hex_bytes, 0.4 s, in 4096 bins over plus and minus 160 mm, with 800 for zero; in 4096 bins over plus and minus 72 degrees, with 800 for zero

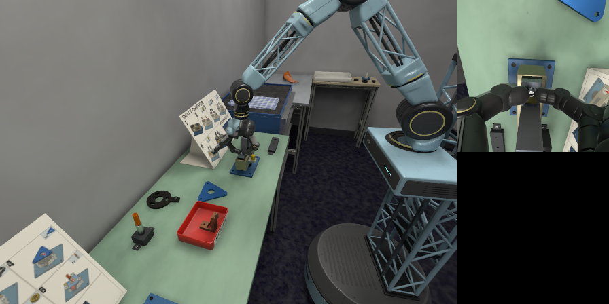R 35 537 838, -1 100 0, -95 -1 32, 5, tips 0 -17 158, 30 118 163, 0 12 160, -30 116 164. Camera 1511, -2 53 85, 100 4 0

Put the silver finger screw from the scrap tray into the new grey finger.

800800800800800800F038007D980D8007EF80280083C80A800800800
